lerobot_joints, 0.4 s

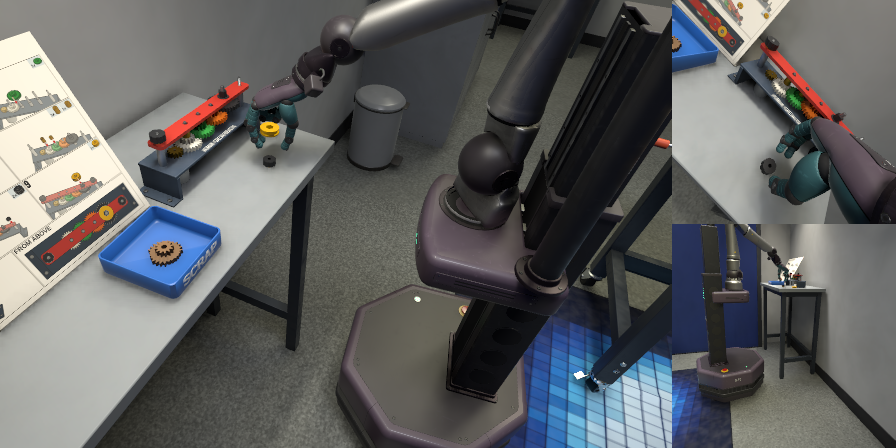R joints -29 -2 -25 120 1 23 -2, 484 48 878, 0 0 -100, 100 10 0, 33, tips 15 23 124, 24 70 125, 6 71 125, -10 40 67, -21 39 60. Torso joints 492. Base. Camera 230 742 1357, 11 -73 -68, -96 -25 10
{"j1.pos": -29.4, "j2.pos": -1.6, "j3.pos": -25.0, "j4.pos": 120.3, "j5.pos": 0.6, "j6.pos": 23.4, "j7.pos": -1.9, "grip.pos": 34, "thumb_x.pos": 15.1, "thumb_y.pos": 22.9, "thumb_z.pos": 124.5, "index_x.pos": 23.9, "index_y.pos": 70.5, "index_z.pos": 125.3, "middle_x.pos": 6.5, "middle_y.pos": 70.5, "middle_z.pos": 125.0, "ring_x.pos": -9.6, "ring_y.pos": 40.2, "ring_z.pos": 66.5, "little_x.pos": -20.9, "little_y.pos": 38.8, "little_z.pos": 59.8, "t1.pos": 491.8, "forward.pos": 0.0, "left.pos": 0.0, "turn_left.pos": 0.0}

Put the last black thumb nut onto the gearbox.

{"j1.pos": -29.0, "j2.pos": -0.4, "j3.pos": -25.5, "j4.pos": 120.1, "j5.pos": 4.9, "j6.pos": 22.4, "j7.pos": -7.1, "grip.pos": 34, "thumb_x.pos": 15.2, "thumb_y.pos": 23.1, "thumb_z.pos": 124.5, "index_x.pos": 23.9, "index_y.pos": 70.0, "index_z.pos": 125.0, "middle_x.pos": 6.5, "middle_y.pos": 70.6, "middle_z.pos": 125.0, "ring_x.pos": -9.7, "ring_y.pos": 40.4, "ring_z.pos": 66.6, "little_x.pos": -21.1, "little_y.pos": 38.7, "little_z.pos": 59.2, "t1.pos": 491.8, "forward.pos": 0.0, "left.pos": 0.0, "turn_left.pos": 0.0}
